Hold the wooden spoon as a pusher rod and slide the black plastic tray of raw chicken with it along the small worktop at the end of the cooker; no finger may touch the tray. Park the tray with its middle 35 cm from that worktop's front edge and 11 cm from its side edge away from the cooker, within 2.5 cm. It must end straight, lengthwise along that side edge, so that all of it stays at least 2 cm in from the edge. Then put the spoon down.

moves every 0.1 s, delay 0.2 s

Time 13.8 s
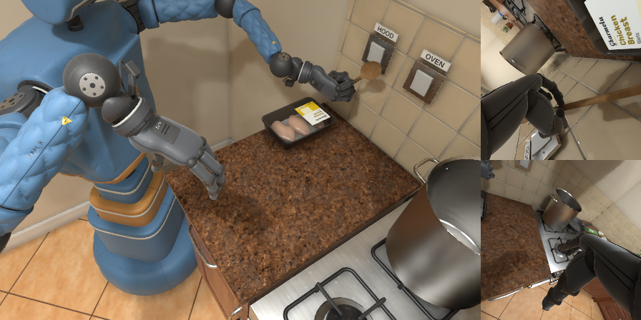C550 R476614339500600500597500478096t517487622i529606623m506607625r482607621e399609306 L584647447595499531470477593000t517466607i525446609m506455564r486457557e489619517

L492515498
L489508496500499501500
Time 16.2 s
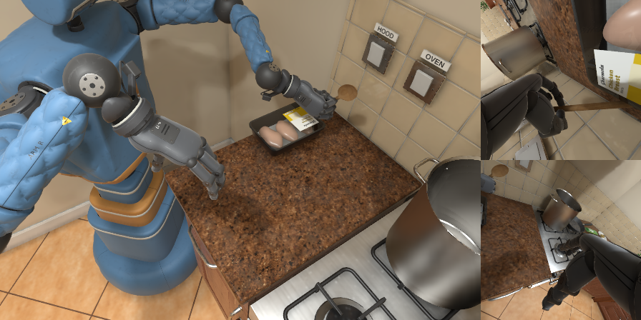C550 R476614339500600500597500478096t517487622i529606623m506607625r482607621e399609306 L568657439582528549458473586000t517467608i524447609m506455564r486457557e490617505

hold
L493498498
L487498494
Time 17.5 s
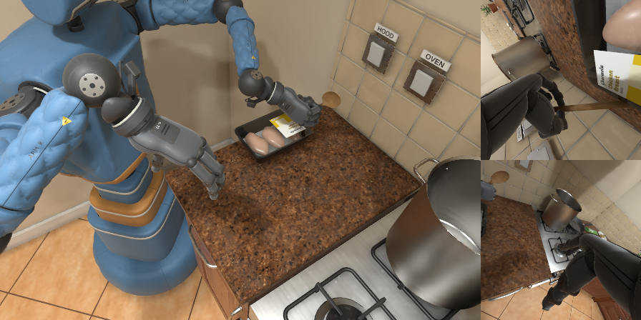C550 R476614339500600500597500478096t517487622i529606623m506607625r482607621e399609306 L556657431582528549458473586000t517467608i524447609m506455564r486457557e489615501

L499498501
hold
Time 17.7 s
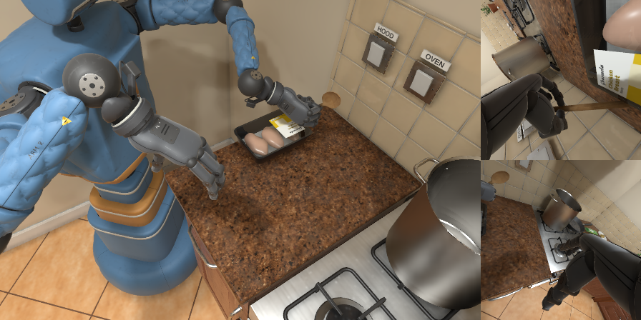C550 R476614339500600500597500478096t517487622i529606623m506607625r482607621e399609306 L556657431582528549458473586000t517467608i524447609m506455564r486457557e489615501

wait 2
L504496510
L509494519
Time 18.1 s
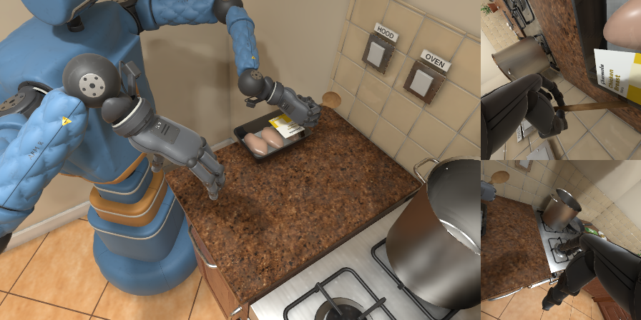C550 R476614339500600500597500478096t517487622i529606623m506607625r482607621e399609306 L556657431582528549458473586000t517467608i524447609m506455564r486457557e489615501

L510492527499500502500
L506492532498502504500e498492531
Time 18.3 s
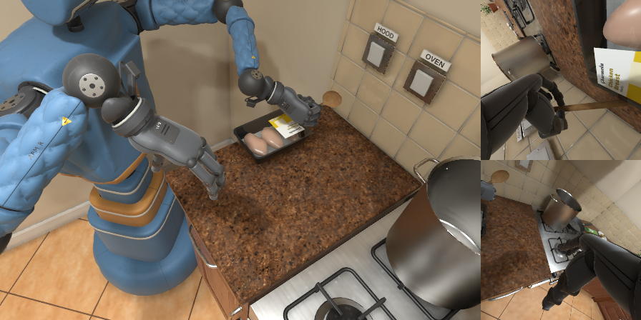C550 R476614339500600500597500478096t517487622i529606623m506607625r482607621e399609306 L557657432582528549457473586000t517467608i524447609m506455564r486457557e489615502

L494495534495506510500
L483497534492510517500
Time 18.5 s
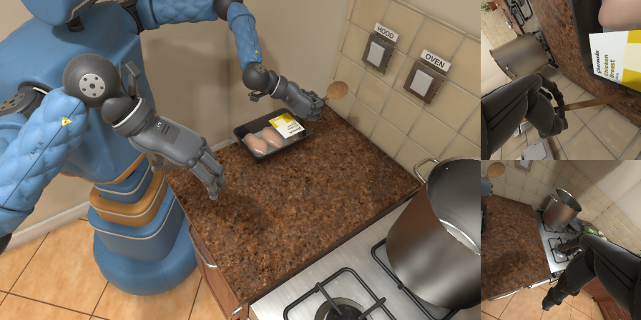C550 R476614339500600500597500478096t517487622i529606623m506607625r482607621e399609306 L560656438582530549458473586000t517467608i524447609m506455564r486457557e489614507

L476499534491512520500
L474500534491512521500
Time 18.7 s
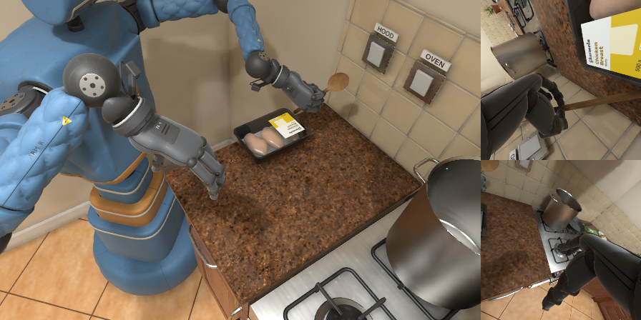C550 R476614339500600500597500478096t517487622i529606623m506607625r482607621e399609306 L559655445582537545463473589000t517467608i524447609m506455564r486457557e488612516

L473501532492512522500
L472501530493512523500
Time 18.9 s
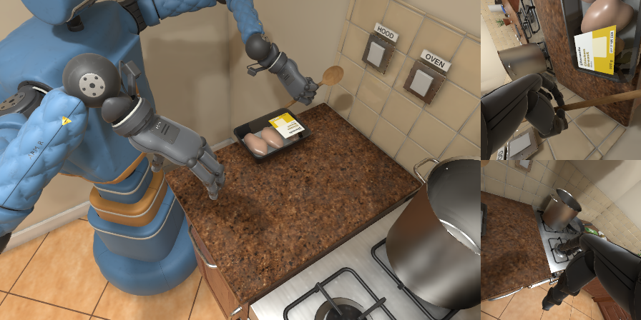C550 R476614339500600500597500478096t517487622i529606623m506607625r482607621e399609306 L554655452579551535476474594000t517467608i524447609m506455564r486457557e485611529

L471503528494512523500
L471504527495512523500
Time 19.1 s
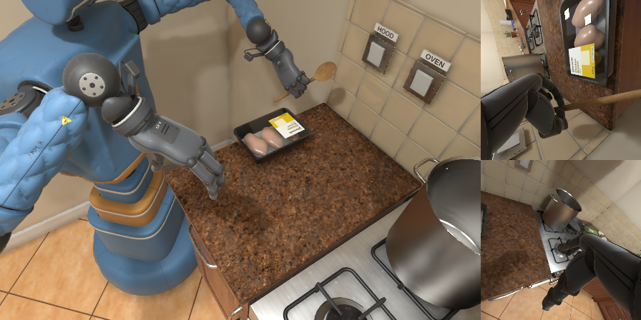C550 R476614339500600500597500478096t517487622i529606623m506607625r482607621e399609306 L548657458572565524488477597000t517467608i524447609m506455564r486457557e481610540

L470507524497512523500e490505517
L469508522498513523500
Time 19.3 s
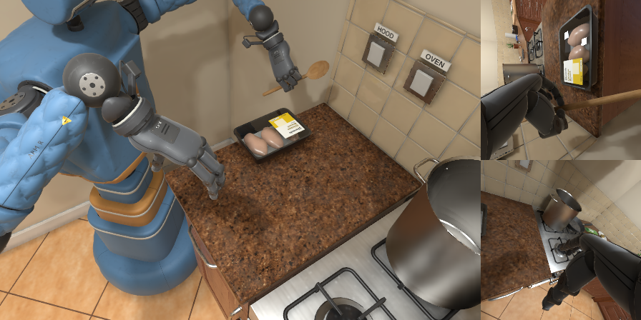C550 R476614339500600500597500478096t517487622i529606623m506607625r482607621e399609306 L541658464561578515501481598000t517467608i524447609m506455564r486457557e477611547

L468510520499513524500
L468511518500513524500
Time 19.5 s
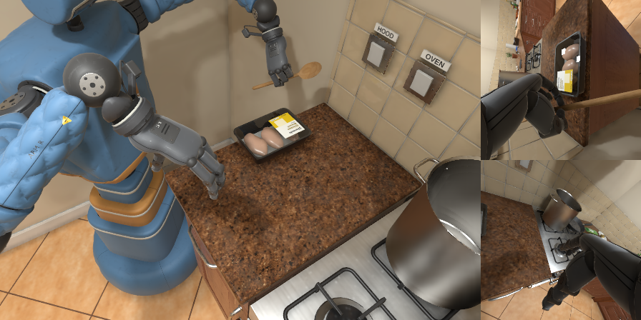C550 R476614339500600500597500478096t517487622i529606623m506607625r482607621e399609306 L535660469548587508513484598000t517467608i524447609m506455564r486457557e475612552

L467512515502513524500
L466513513503513524500
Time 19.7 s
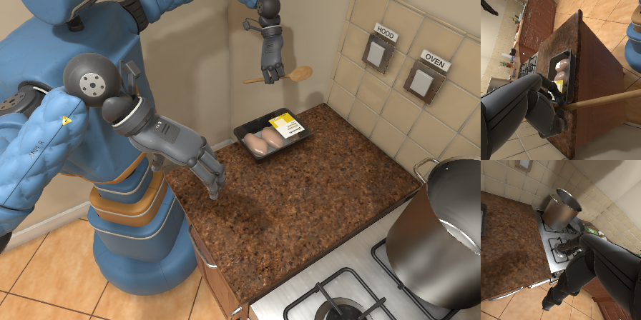C550 R476614339500600500597500478096t517487622i529606623m506607625r482607621e399609306 L527662474533594503525489596000t517467608i524447609m506455564r486457557e473614554

L466514512504513524500e507507491
L466515512505513523500
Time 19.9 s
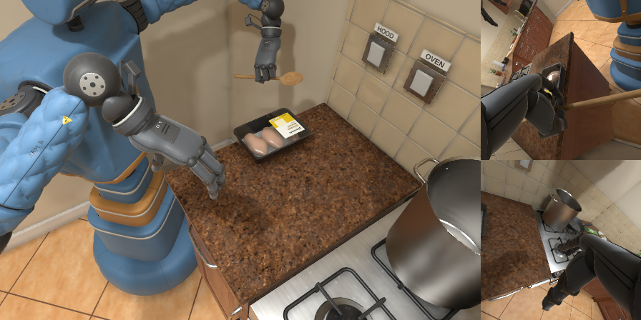C550 R476614339500600500597500478096t517487622i529606623m506607625r482607621e399609306 L520665477516599501536493593000t517467608i524447609m506455564r486457557e473616554

L467515511506512522500
L468517510507512522500
